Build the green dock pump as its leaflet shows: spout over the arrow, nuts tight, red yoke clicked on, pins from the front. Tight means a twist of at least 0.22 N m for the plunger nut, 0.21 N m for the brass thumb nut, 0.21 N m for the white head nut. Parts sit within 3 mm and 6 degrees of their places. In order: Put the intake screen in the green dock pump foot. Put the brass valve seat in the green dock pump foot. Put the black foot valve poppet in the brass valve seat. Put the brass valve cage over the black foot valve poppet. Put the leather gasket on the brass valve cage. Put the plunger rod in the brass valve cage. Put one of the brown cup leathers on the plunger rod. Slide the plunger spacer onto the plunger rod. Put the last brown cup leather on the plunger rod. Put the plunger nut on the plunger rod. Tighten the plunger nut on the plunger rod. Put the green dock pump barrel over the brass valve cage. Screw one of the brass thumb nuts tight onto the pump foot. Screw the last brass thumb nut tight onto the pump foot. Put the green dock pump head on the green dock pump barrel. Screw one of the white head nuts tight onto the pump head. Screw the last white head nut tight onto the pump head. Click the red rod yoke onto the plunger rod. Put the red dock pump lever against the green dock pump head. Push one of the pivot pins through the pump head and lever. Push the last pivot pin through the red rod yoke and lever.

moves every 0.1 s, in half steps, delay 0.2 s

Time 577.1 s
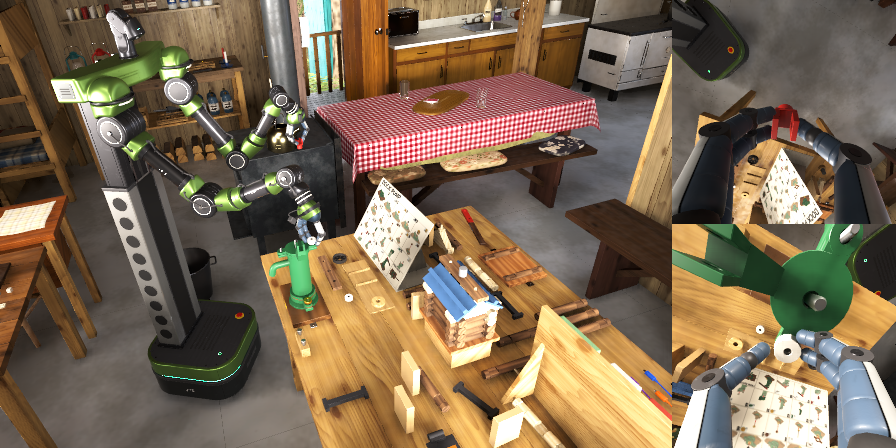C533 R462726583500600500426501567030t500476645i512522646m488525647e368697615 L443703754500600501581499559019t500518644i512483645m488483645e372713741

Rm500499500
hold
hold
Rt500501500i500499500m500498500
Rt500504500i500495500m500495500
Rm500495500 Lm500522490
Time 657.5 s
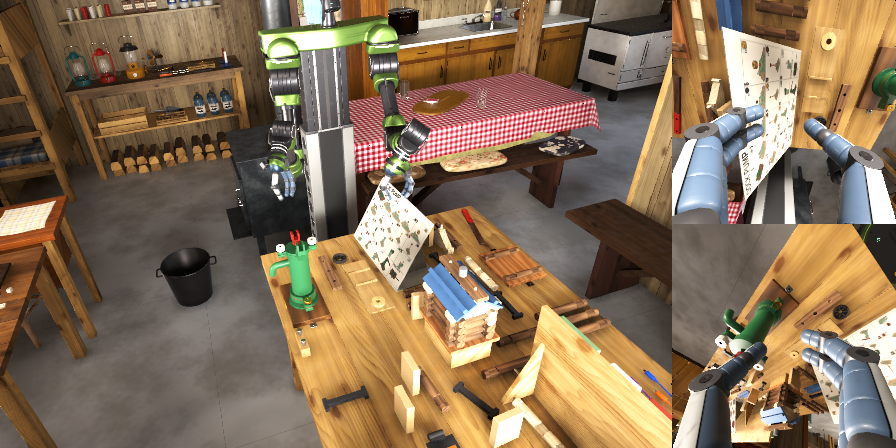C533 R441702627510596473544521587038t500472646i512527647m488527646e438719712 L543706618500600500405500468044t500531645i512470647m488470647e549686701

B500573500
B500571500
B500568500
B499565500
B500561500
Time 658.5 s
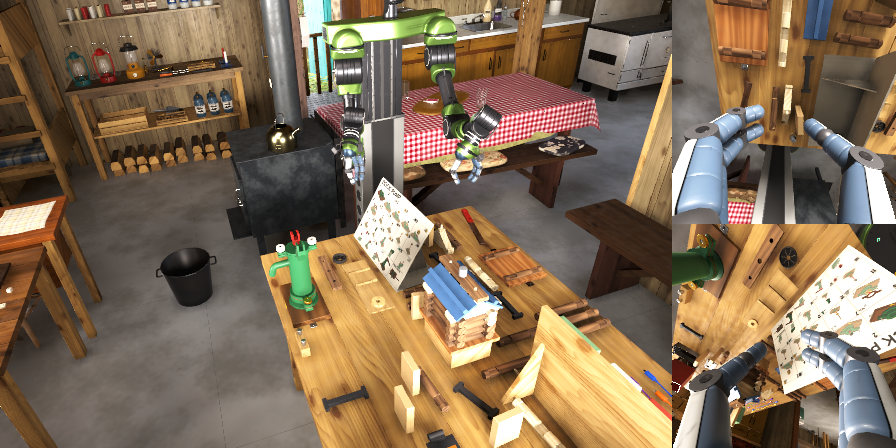C533 R506702649509596472544521587038t500472646i512527647m488527646e504719734 L607706640500600500405500468044t500531645i512470647m488470647e614686723

B500529500
B500522500
B500516500
L496498501500500500500 B500509500
hold
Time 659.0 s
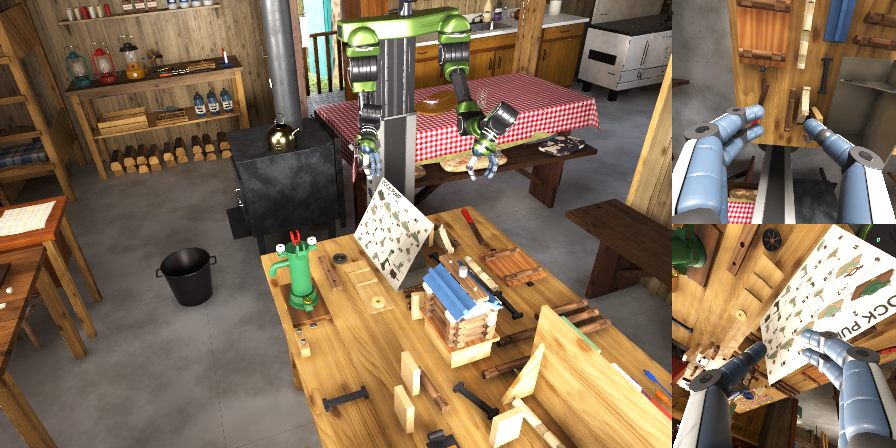C533 R521702654509596472544521587038t500472646i512527647m488527646e520719739 L622706645500600500405500468044t500531645i512470647m488470647e631686729

hold
hold
hold
hold
hold
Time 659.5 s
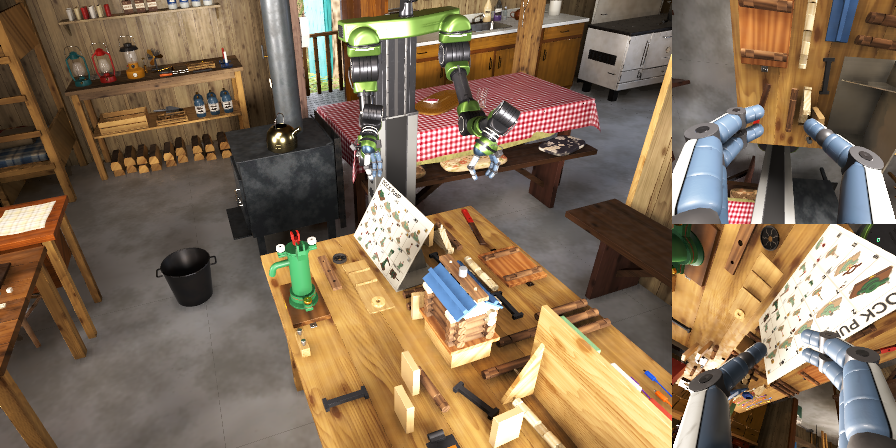C533 R521703654510596473544521587038t500472646i512527647m488527646e522719740 L623706645500600500405500468044t500531645i512470647m488470647e633686729

R533508503504514482500t500497500i500503500m500503500 L515520501488520490500
R566522501508528459500 L529542498473540478500
R608536498513546433500t500497500 L547566495459566464500
R637544496518560416500 L562576494448582453500
R658544494521570407500 L572576499444596446500
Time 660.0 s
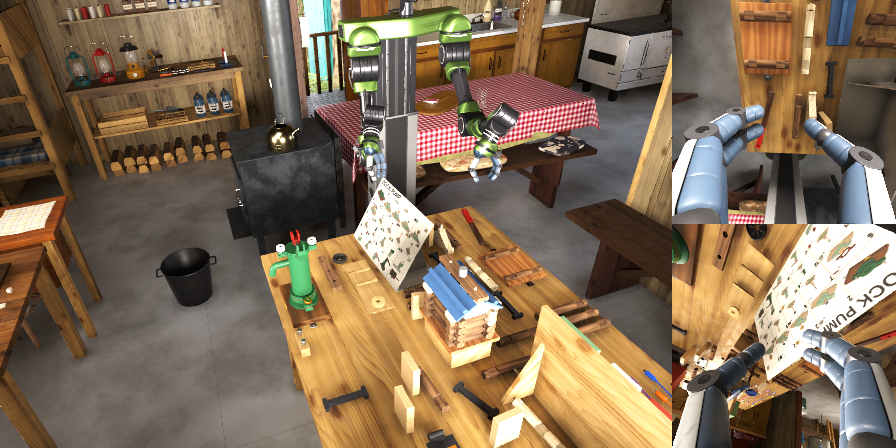C533 R527704654519595474553513584042t500470646i512529647m488529647e523719740 L626709645506600492402504479044t500531645i512470647m488470647e633687731

R668540493524578404500 L578568503444602442500
R674534491526586405500 L581554510449606438500
R674530491529592406500 L579540517454608434500
R675528494533596411500 L580528530462610431500
R673530502536598414500 L581518540469610428500
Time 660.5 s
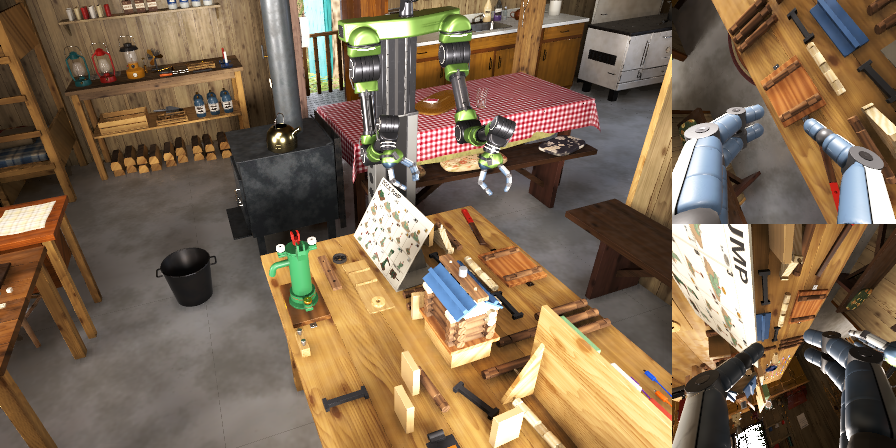C533 R558712652558575467578461548044t500469646i512530647m488530647e527720743 L640722643521583449415542533044t500531645i512470647m488470647e634701744

R671532513540600419500 L582508555477610427500
R667538523543600422500 L585502567483610425500
R660544539547602427500 L584494582491612424500
R652552552551602430500 L584488595497612424500
R638562568555604435500 L583482608503610422500
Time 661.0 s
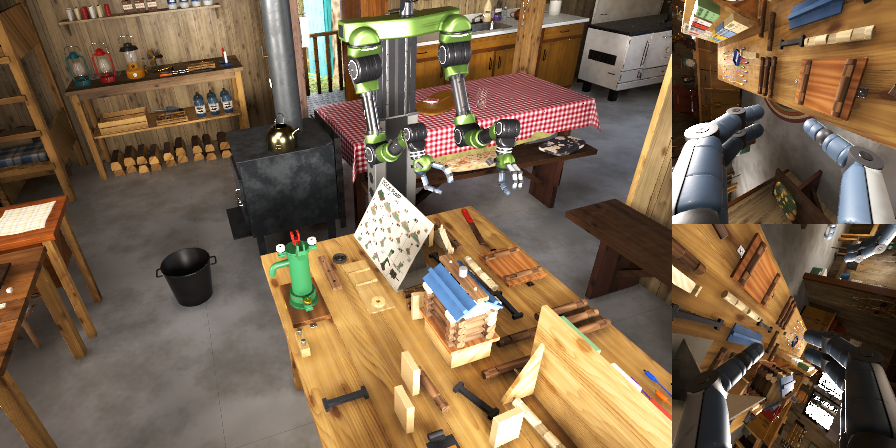C533 R592718652562551440554417485044t500469646i512530647m488530647e533721748 L656725651507563423482577561044t500531645i512470647m488470647e637711758

R626572581561604439500 L582476617509610422500
R610582594564604444500 L581470626516608422500
R595588601568602449500 L581464632521608420500
R580596605572602454500 L578458635526606420500
R566600608576604457500 L578452635529604419500
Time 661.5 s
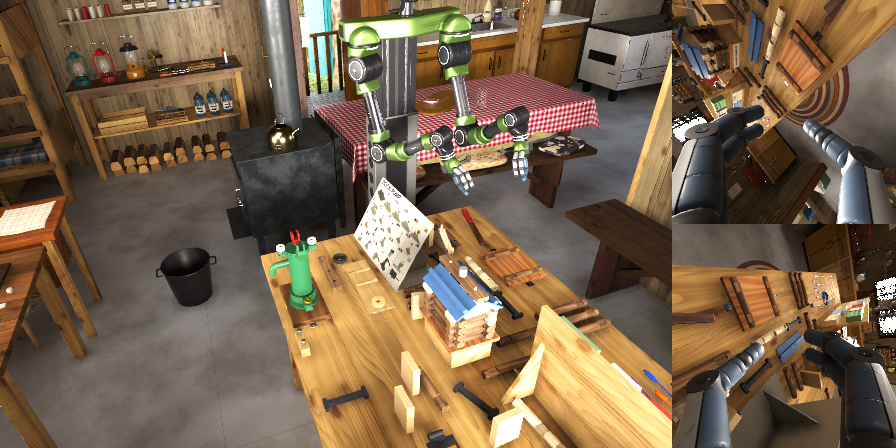C533 R617731665535557425489423437044t500469646i512530647m488530647e539721752 L672721672483569429563563546044t500531645i512470647m488470647e641716770

R553602608578604462500 L576446634531602418500
R544602607579604466500 L575440628533598417500
R538598601579602473500 L570436613532588420500
R531592595578600475500 L562438597530576425500
R526580582573594479500 L550444577525562435500
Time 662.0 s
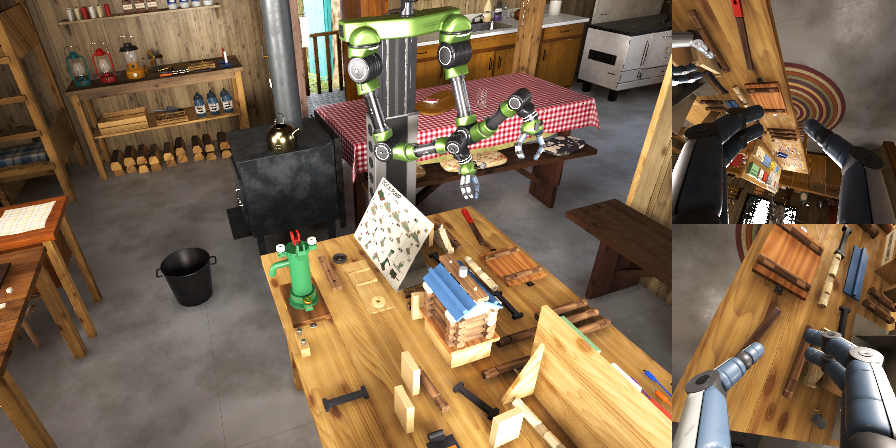C533 R628752686506585447428467439044t500469646i512530647m488530647e544720754 L687712698486589457599512494044t500531645i512470647m488470647e644718777

R521570569567586484500 L539454560519550448500
R517556556556572485500 L525468540513532465500
R512544545547556489500 L513482523508518482500
R507526530531536493500
R502514516516520496500
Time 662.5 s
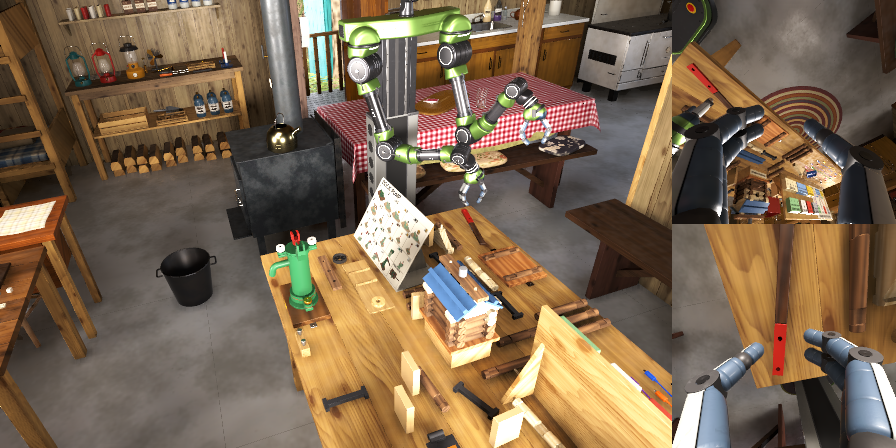C533 R633767701498599490402496483044t500469646i512530647m488530647e546719753 L697703711508596472589480458044t500531645i512470647m488470647e644719780

R498504507506508498500
hold
hold
R498498501
hold
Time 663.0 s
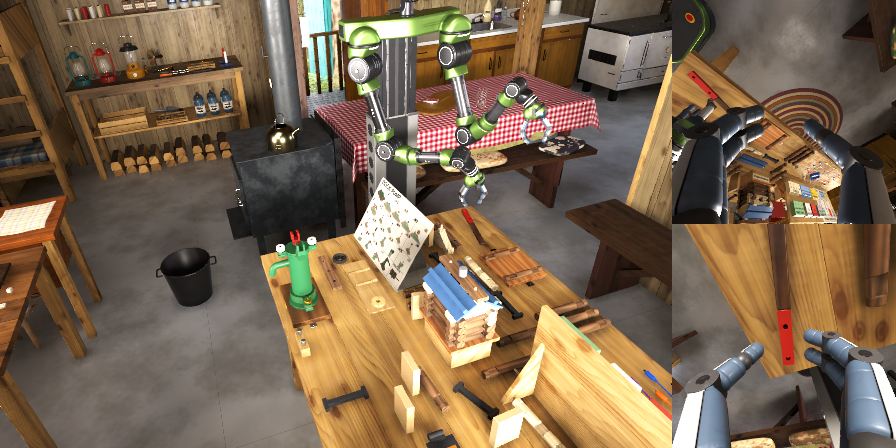C533 R634769704500600500400500495044t500469646i512530647m488530647e546719753 L697702712509596473588480456044t500531645i512470647m488470647e645719780

hold
R497498499 L496498500
R496498500 L494498500
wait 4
R498500501
hold
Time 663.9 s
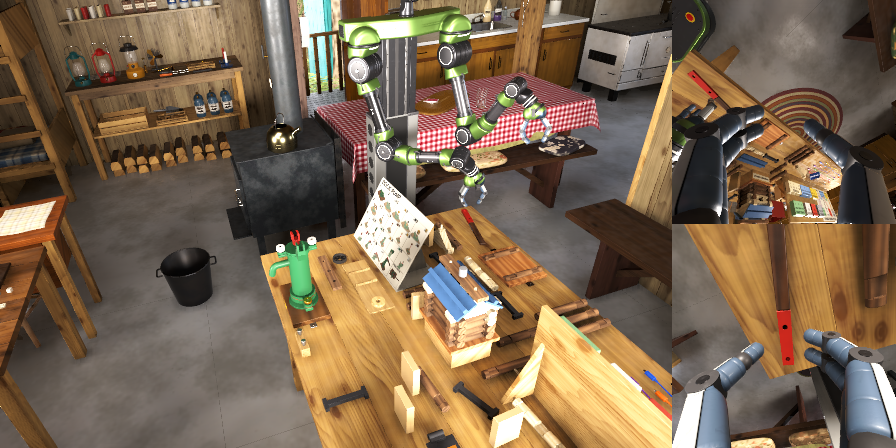C533 R634769704500600500400500495044t500469646i512530647m488530647e546719753 L697702712509596473588480456044t500531645i512470647m488470647e644719780

hold
R498498501
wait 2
R496528500
R496558500
R495582498
R495588498
R495582498
R496570500499502498500
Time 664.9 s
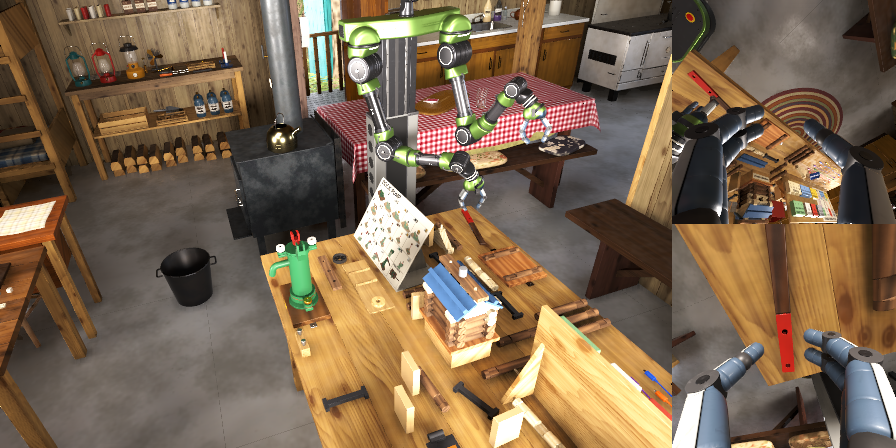C533 R633778703500600500400500495044t500469646i512530647m488530647e546719753 L697702712509596473588480456044t500531645i512470647m488470647e644719780

R498556501
R498544501
R498528501
hold
R498504501
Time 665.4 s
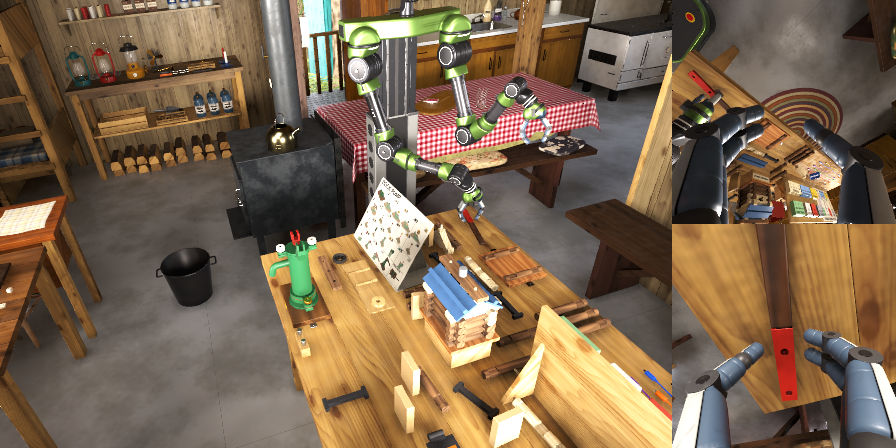C533 R633790703500600500400500496044t500469646i512530647m488530647e546719752 L697702712509596473588480456044t500531645i512470647m488470647e644719780

hold
L497498499
hold
Rt500504500i500496500m500496500
Rt500512500i500488500m500488500
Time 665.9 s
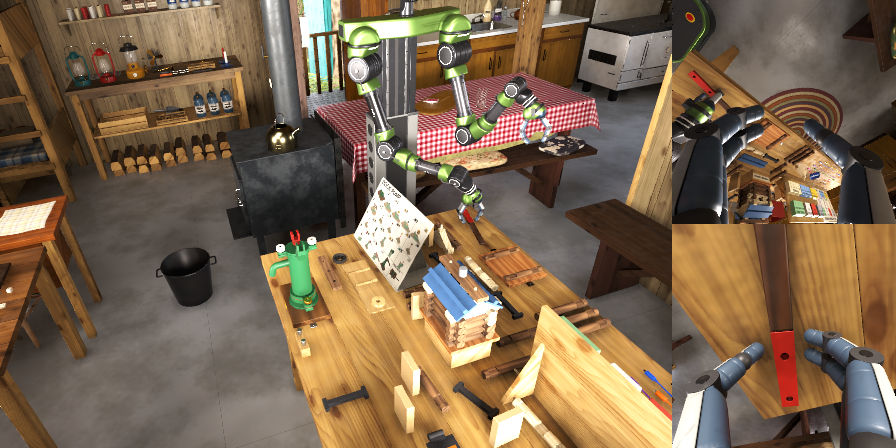C533 R633791703500600500400500496044t500469645i512530646m488530646e547719752 L697702712509596473588480456044t500531645i512470647m488470647e644719780

R496504501
Rt500512500i500488500m500488500
Rt500503500i500499500m500499500
Rt500511496i500493497m500492497
Rt500520490i500485494m500485494
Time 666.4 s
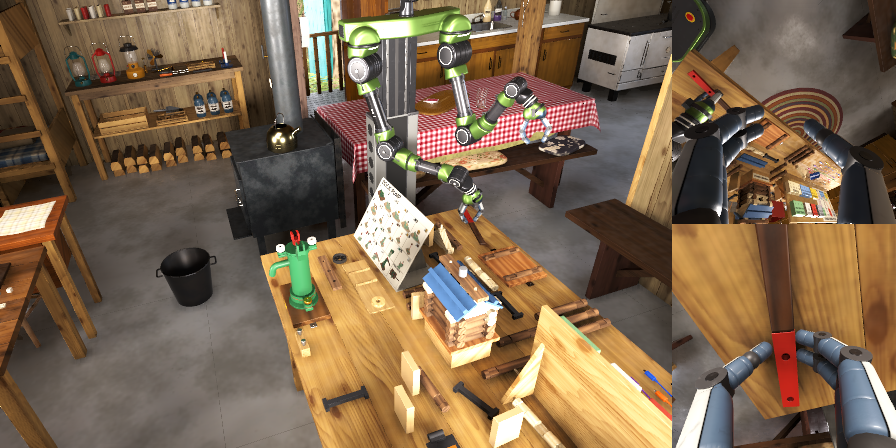C533 R633791703501600500400501496023t500479646i512520647m488520647e547719752 L697702712509596473588480456044t500531645i512470647m488470647e645719780

Rt500527485i500479491m500479491
Rt500525487
Rt500525488i500479492m500479492
Rt500524488
hold
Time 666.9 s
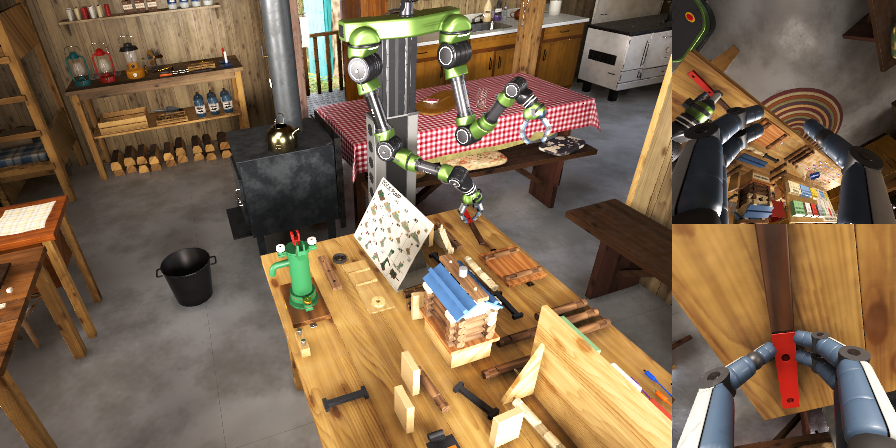C533 R633791703500600500400500496018t500483643i512518645m488518645e547719752 L697702712509596473588480456044t500531645i512470647m488470647e645719779

hold
R497482503500498500500 L471498485501504504500t500496500i500505500m500505500
R496458501 L441498467503510509500
R489424498503500490500 L404500444506516517500t500496500i500505500m500505500
R477398489503502480500 L380500430510520520500t500499500i500501500m500501500
R452384480504502464500i500478491m500478491 L365502418513524523500t500494499i500505499m500505499
R430380466500502453500 L356500413513526523500t500498500i500502500m500502500
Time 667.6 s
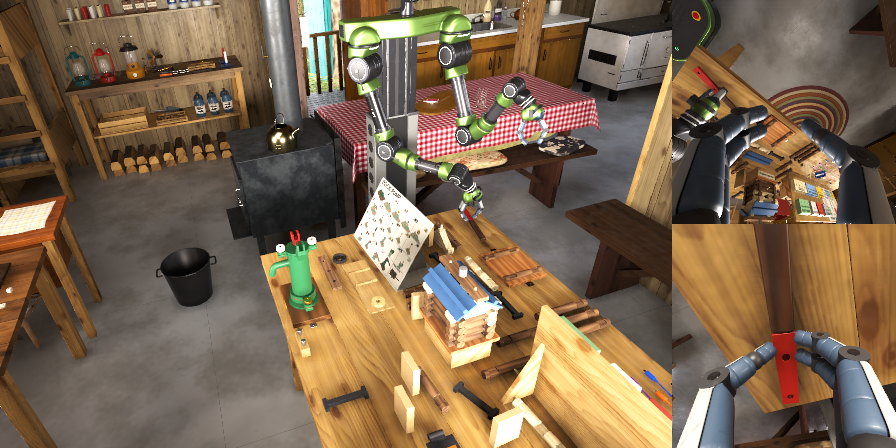C533 R633787703501600500400501495018t500483643i512518646m488518646e546719753 L690702708504596474587483453036t500527645i512475647m488474647e644718777

R412382454494500449500 L353500410515528524500t500495499i500505499m500505499
R405386446487500449500 L352500408517528522500t500489497i500509498m500510498
R403392440481502454500 L354498407517526522500t500500501i500499500m500499500
R403396436476504458500 L354498407518526521500i500497501m500497501
R405398433473506461500 L353498410518524521500t500506502
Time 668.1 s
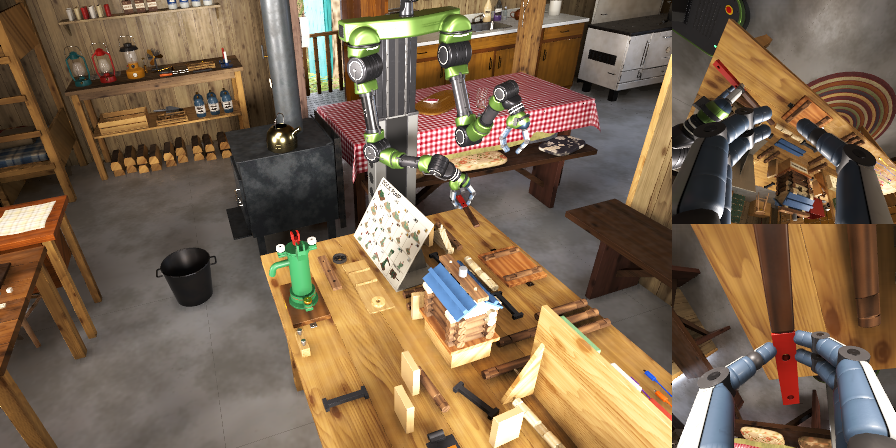C533 R621765696529596499404529496018t500483643i512518646m488518646e531723760 L664703691486598484579501438024t500521644i512480646m488480646e640714764

R405400433472508464500 L353496410518522521500
R405400433472512466500 L351496415520518520500
R407400432473516467500t500523489m500477490 L352494417520514520500
R407400432475520467500 L351494421520510520500
R407400432477522468500 L353494427523506521500
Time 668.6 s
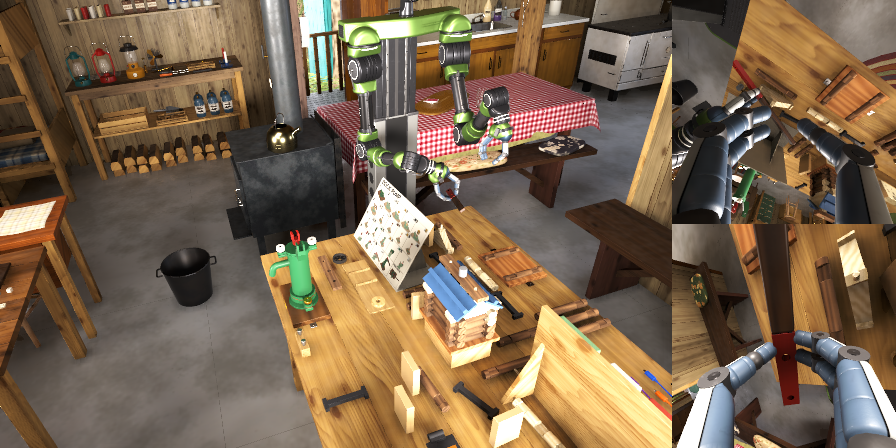C533 R604745682553583482415552492018t500483643i512518646m488518646e523724768 L635703673471596500566520428029t500524645i512477647m488477647e632705748

R407398434481526466500 L365494435522500519500
R408398436485528465500 L379494445520496518500
R412400441490528463500 L398496457516492515500
R416404446495526463500 L417496467513492512500
R428414454496524467500 L447496479509492507500
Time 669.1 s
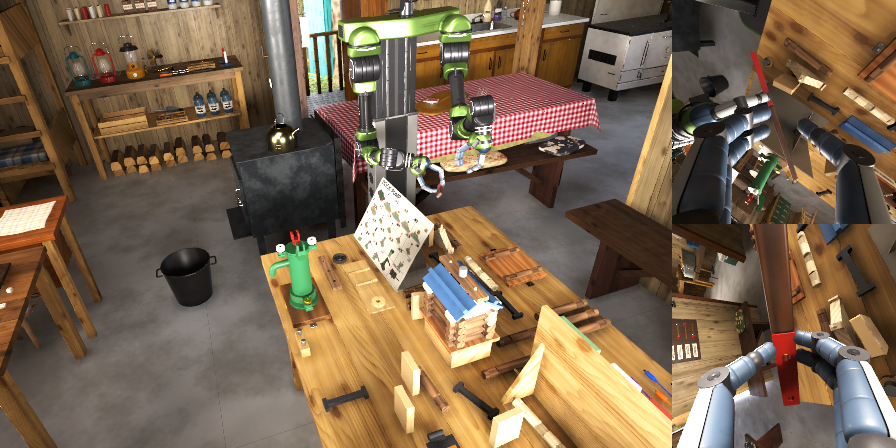C533 R586726668565565462428569495018t500483643i512518646m488518646e521724771 L608702658460590516560539430029t500524645i512477647m488477647e623692734

R440430465498520473500
R463454480499514481500 L491498499
R479474491 L499498503
hold
hold
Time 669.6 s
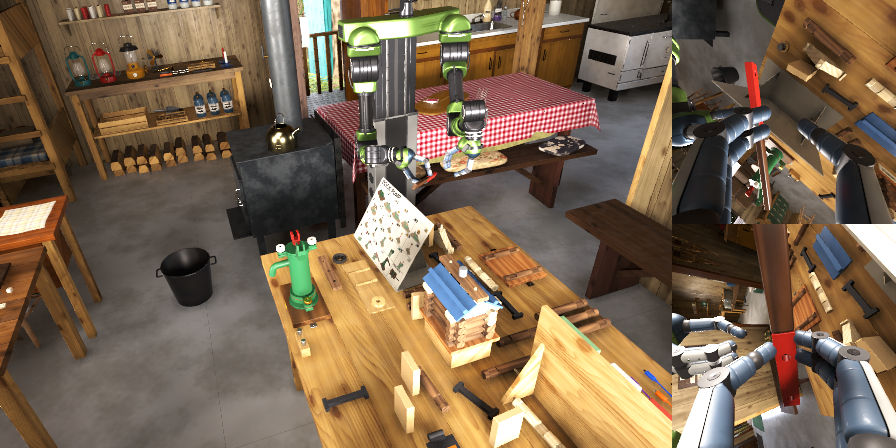C533 R572710659571550450444583503018t500483643i512518646m488518646e522724769 L596702654454587520560547435029t500524645i512477647m488477647e619686730

hold
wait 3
R505498507 L506498504
hold
hold
Rt500522490m500476489
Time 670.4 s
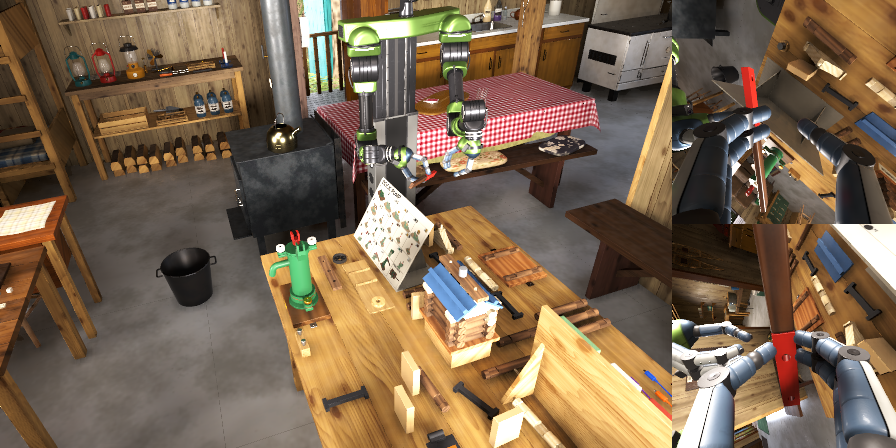C533 R571709658571549449445584504018t500483643i512518646m488518646e522724769 L596702654454587520561547435029t500524645i512477647m488477647e619686730

hold
hold
B500499500
B499496501
B498492502
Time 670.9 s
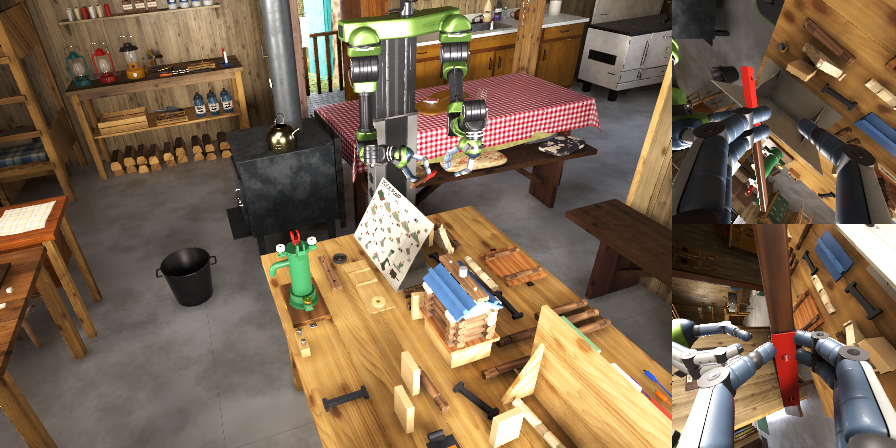C533 R572709658571549449445584504018t500483644i512518646m488518646e522724770 L597702654454587520561547435029t500524645i512477647m488477647e619686730

B496486503
B495481505
L495498504 B493475506
B492471507
B491466508
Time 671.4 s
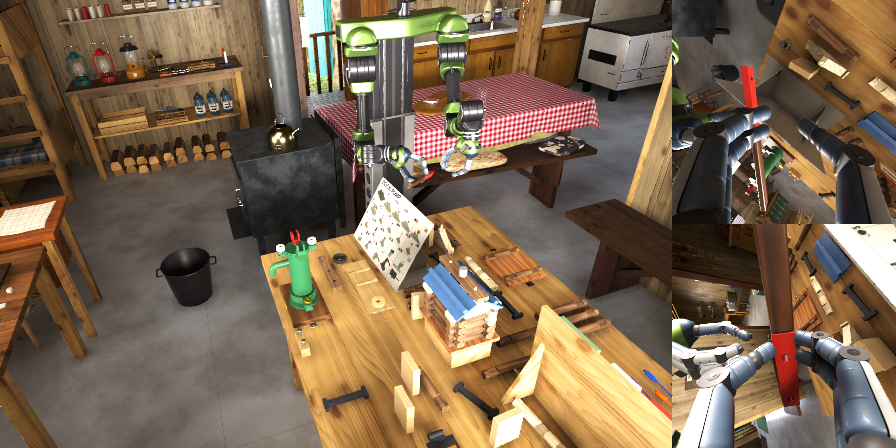C533 R568709658571549450445584503018t500483644i512518646m488518646e516724769 L594702654454587519561547436029t500524645i512477647m488477647e614686730

B490462510
B489457511
B488453512
B487449512
B486445513
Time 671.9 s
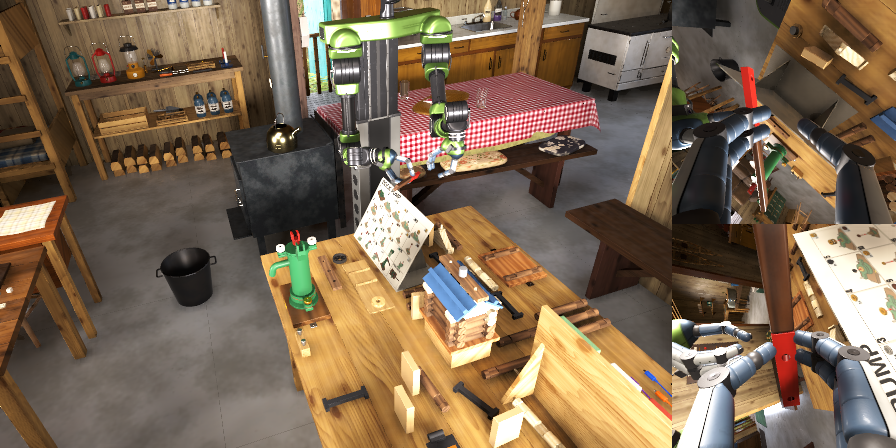C533 R554709657573549452445584502018t500483644i512518646m488518646e499724766 L579702653453587518563547438029t500524645i512477647m488477647e598686730

B485442514
B484439515
B483437516
B483434516
B483432517
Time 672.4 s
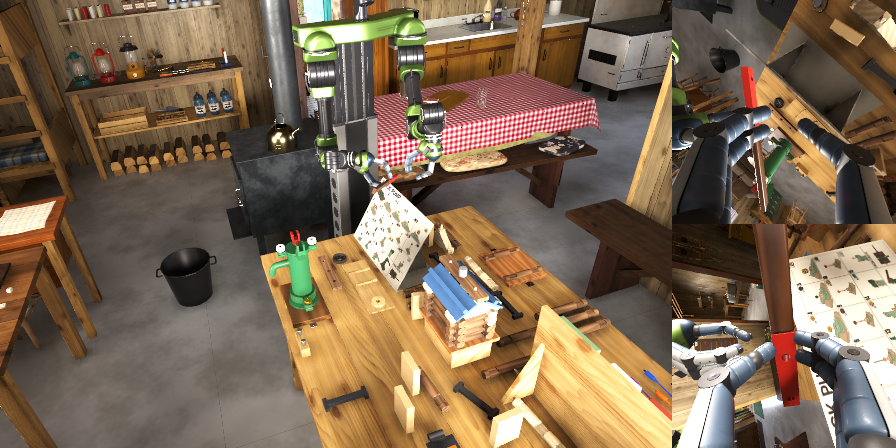C533 R531709654575549456445584499018t500483644i512518646m488518646e471724760 L557702652453587515566547441029t500524645i512477647m488477647e572686730

B482431517
B482430518
B482428517
B482428518
B481428518
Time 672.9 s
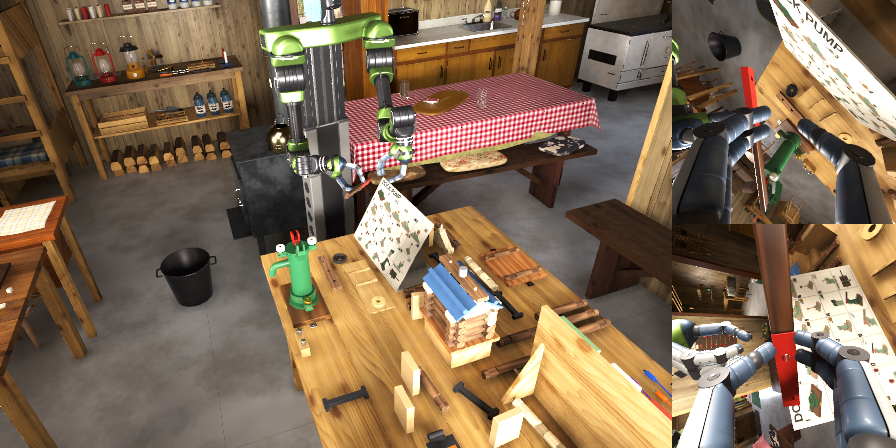C533 R504709649578549461445584496018t500483644i512518646m488518646e438724751 L530702648452587512570547445029t500524645i512477647m488477647e540686727

Rt500521491i500478490m500476488 B482428518
B482429517
B482431517
B482432517
B483433516
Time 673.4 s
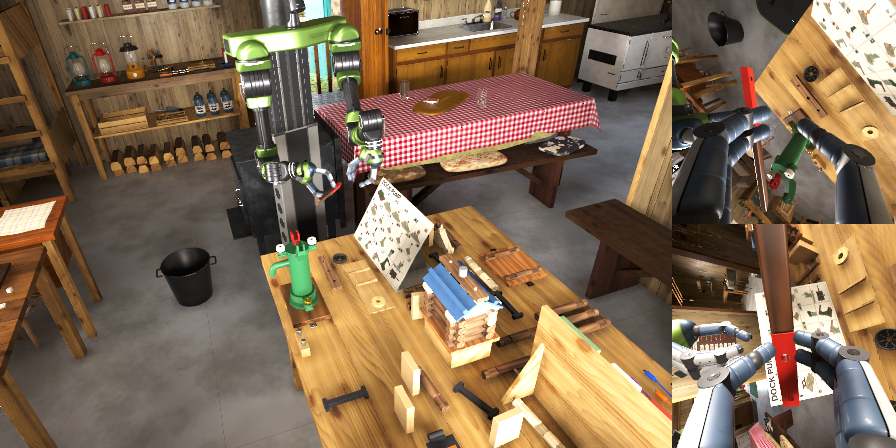C533 R476709642580549466446584492018t500483644i512517645m488518646e403724740 L502702643451587509573546450029t500524645i512477647m488477647e507686722

B484436516
B484439515
B485442514
B486444513
B487448513
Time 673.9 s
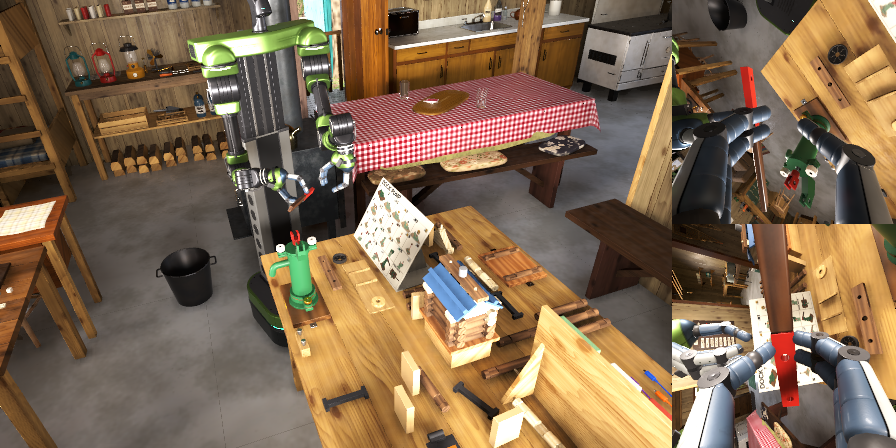C533 R451709634582549470446584489018t500482644i512517645m488517645e373724727 L476702636451587506576546454029t500524645i512477647m488477647e477686716

B487452512
B488457511
R502496506 B490461510
B491465509
B492469507
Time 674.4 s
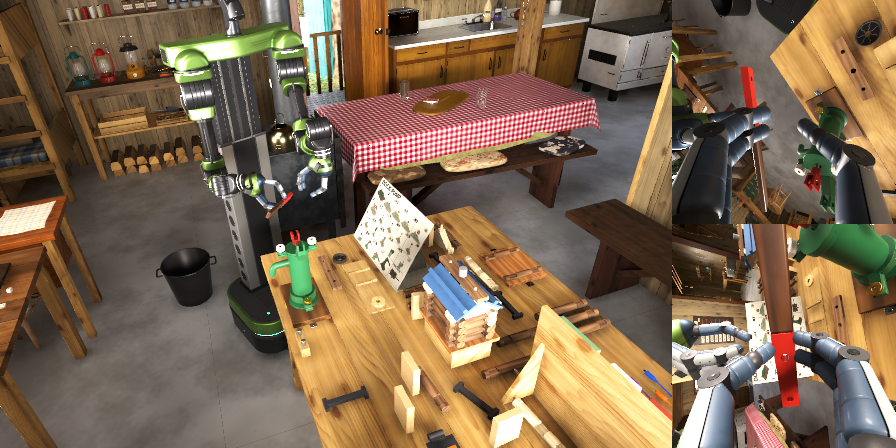C533 R431709626583549474447584487018t500482644i512517645m488517645e349724716 L457702630451587504578546458029t500524645i512477647m488477647e454686709

B493475506
B495480505
B496485504
B497490503
hold
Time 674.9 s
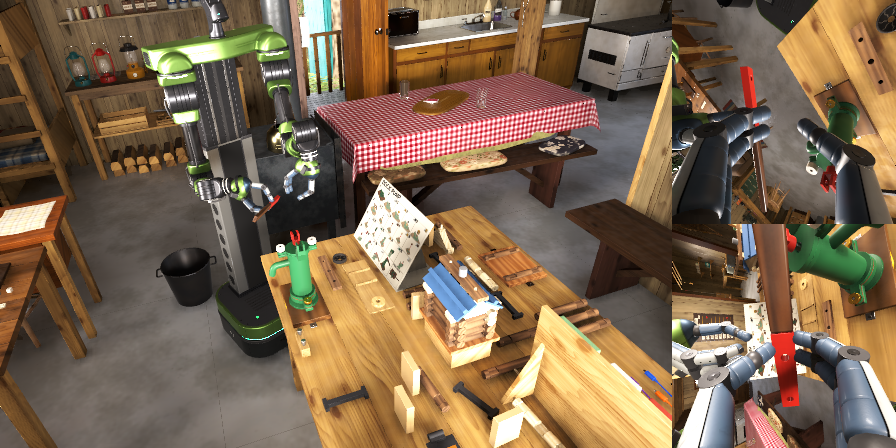C533 R421709622584549476447584485018t500482644i512517645m488517645e336724710 L446702626450587503579546460029t500524645i512477647m488477647e441686705

B500497501
B500495503
B500490506
B501485509
L494498500 B501479512
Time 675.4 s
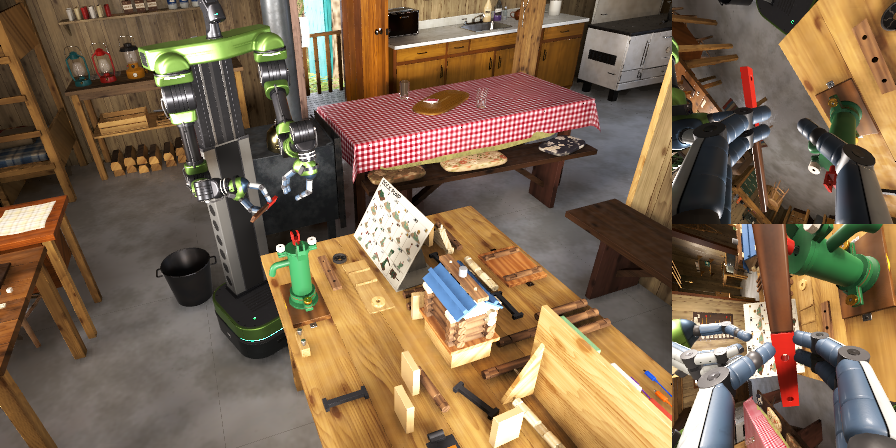C533 R420709621584549477447584485018t500482644i512517645m488517645e333724708 L445702626450587502579547460029t500524645i512477647m488477647e439686704

B501475515
B501470517
B502466520
B502462523
B502459525
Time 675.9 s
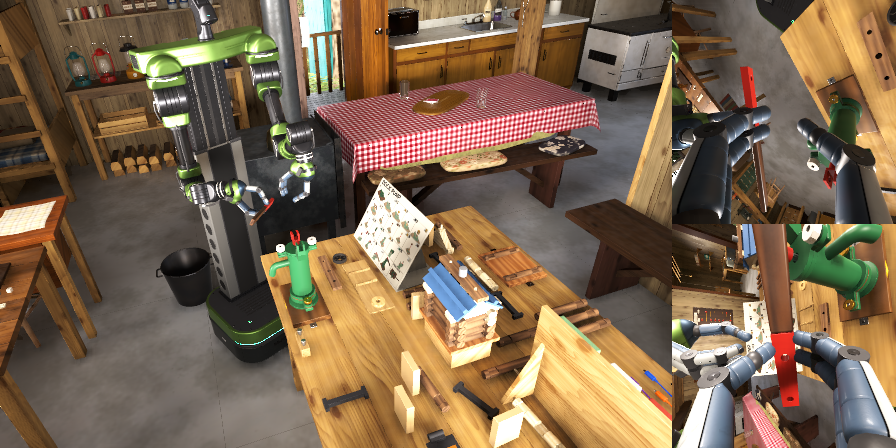C533 R417709616585549481448584482018t500482644i512517645m488517645e327724699 L442702622450587500581547464029t500524645i512477647m488477647e433686701

B503455527
B503450529
B503447531
B503444533
B504441535
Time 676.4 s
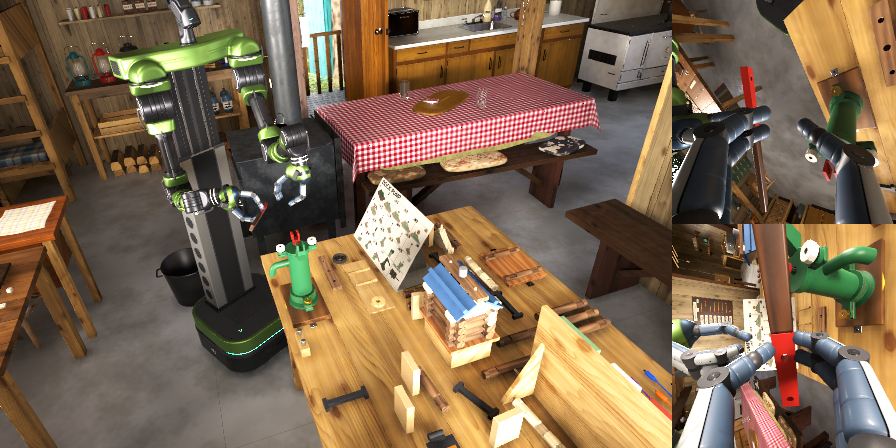C533 R414709607587549489450584478018t500482644i512517645m488517645e317724681 L438702615450587496584547472029t500524645i512477647m488477647e422686692

B504438537
B505436538
B505434539
B505432540
B505431542
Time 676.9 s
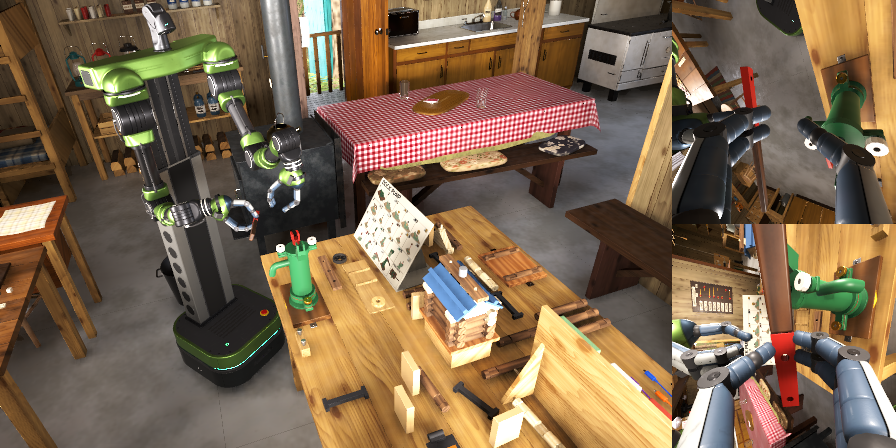C533 R411709593587549500453584471018t500482644i512517645m488517645e305724654 L434702604451587489587547483029t500524645i512477647m488477647e407686678

B505430542
B505429542
B505428542
B505428543
B505429543
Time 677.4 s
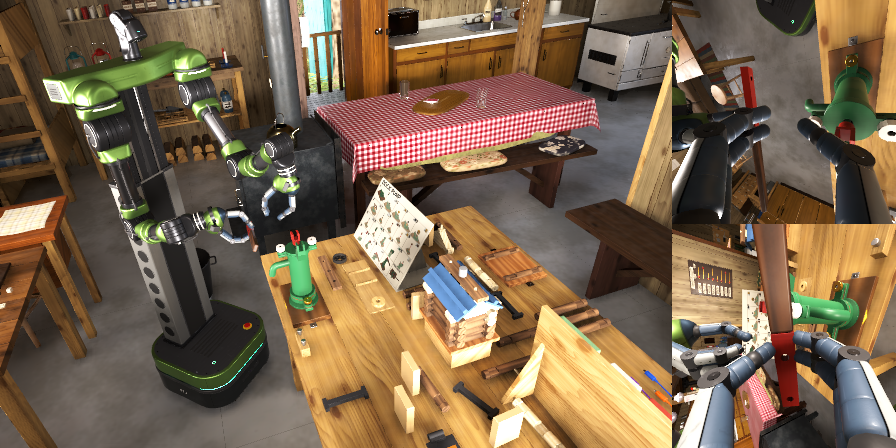C533 R409709576586549513458584465018t500482644i512517645m488517645e296724621 L430702590454587482588547496029t500524645i512477647m488477647e393686660

B505430542
B505430542
B505431541
B505433540
B504435539
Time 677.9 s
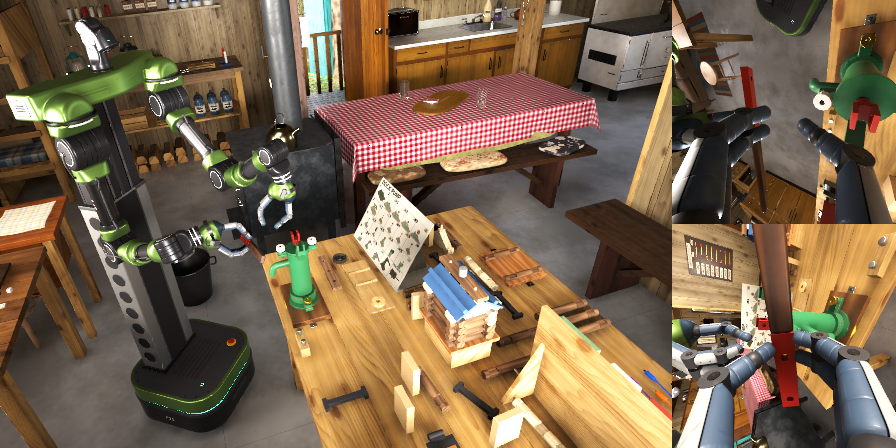C533 R410709559583549526464584459018t500482644i512517645m488517645e291724586 L429702576457587475588547509029t500524645i512477647m488477647e382686640

B504436538
B504439536
B504442534
B503445533
B503448531
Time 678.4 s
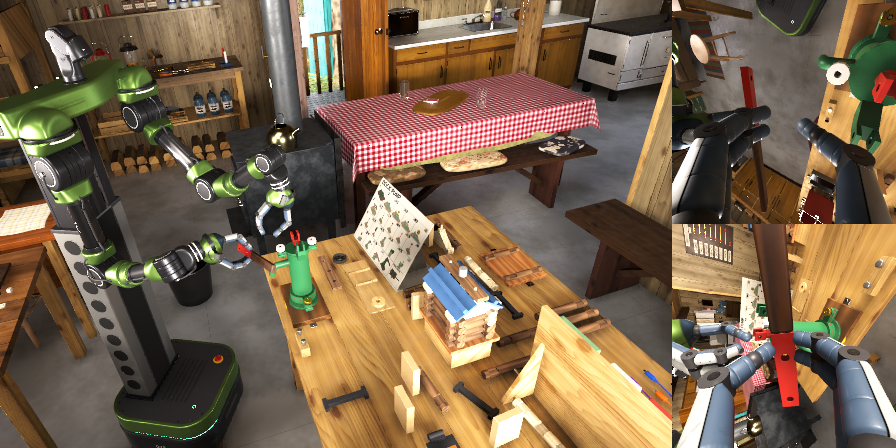C533 R414709543579549538470584454018t500482644i512517645m488517645e292724553 L430702563461587469586546522029t500524645i512477647m488477647e374686620

B503452529
B503455527
B502459524
B502463522
B502468519
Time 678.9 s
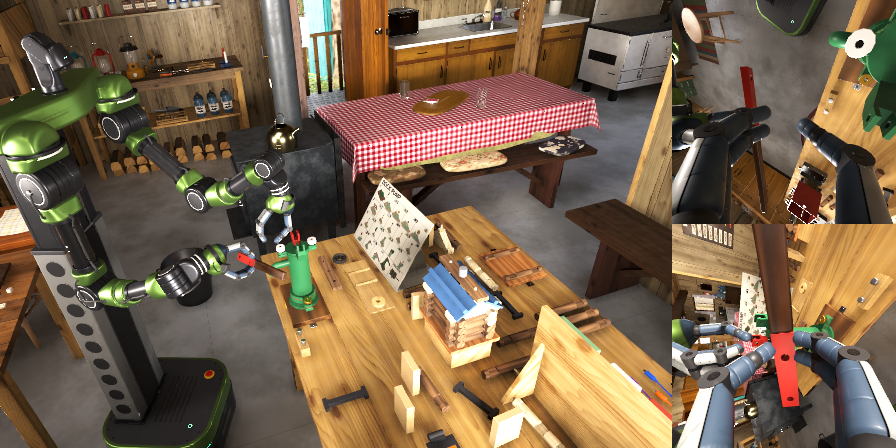C533 R418709532574549546475584451018t500482644i512517645m488517645e296724529 L432702553464587465583546531029t500524645i512477647m488477647e370687603

B502472517
B501477514
B500481511
B500486508
B501491505
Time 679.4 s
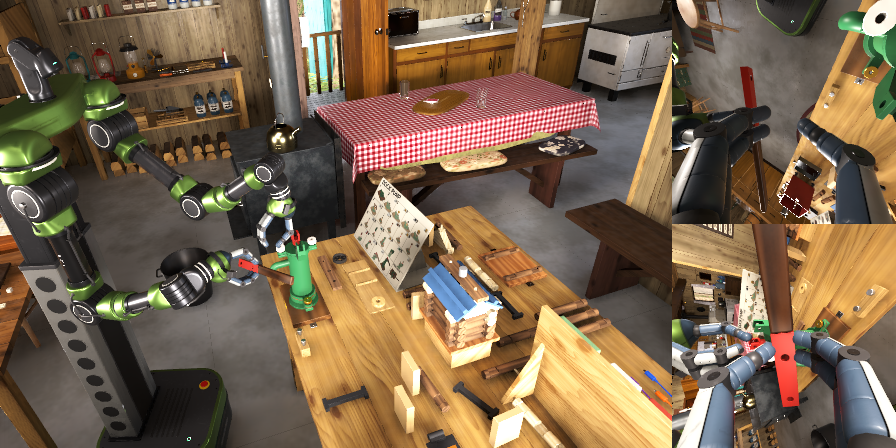C533 R421709525571549551479584450018t500482644i512517645m488517645e300724514 L434702547467587463581546536029t500524645i512477647m488477647e369687593

hold
hold
hold
hold
hold
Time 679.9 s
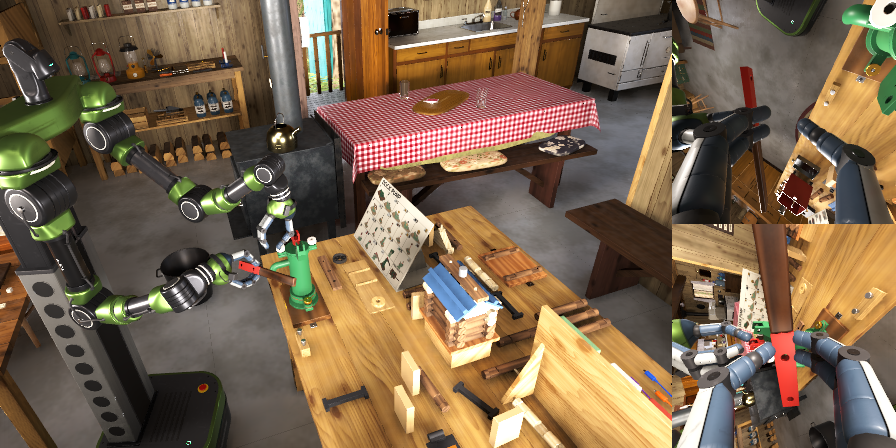C533 R422709523570549552479584449018t500482644i512517645m488517645e301724510 L434702546467587463580547538029t500524645i512477647m488477647e368687591

hold
hold
hold
hold
R503520490503506501500 L495516487499500503500
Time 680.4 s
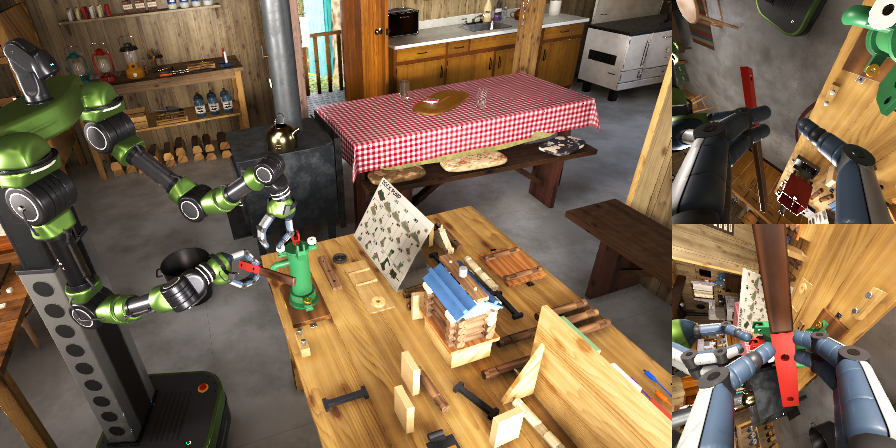C533 R422709523570549552479584449018t500482644i512517645m488517645e301724510 L434702546467587463580546538029t500524645i512477647m488477647e368686590

R509544478505512502500 L492536467500502504500
R516572462506520504500 L490558444500502506500
R519588454506524504500 L487570432500502506500
R520592452506528504500 L488572428500502504500
R519588454505530507500 L488568434500502504500
